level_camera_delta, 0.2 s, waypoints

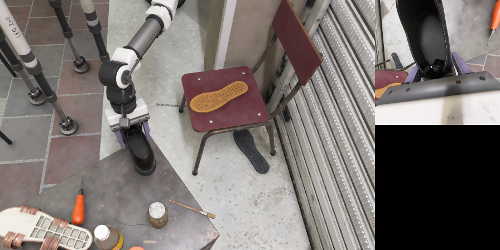R -132 785 419, 13 94 -32, -91 -1 -41, 69. Camera 1388, 3 86 52, 100 -3 0

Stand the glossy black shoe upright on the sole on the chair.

R539495542501480500491
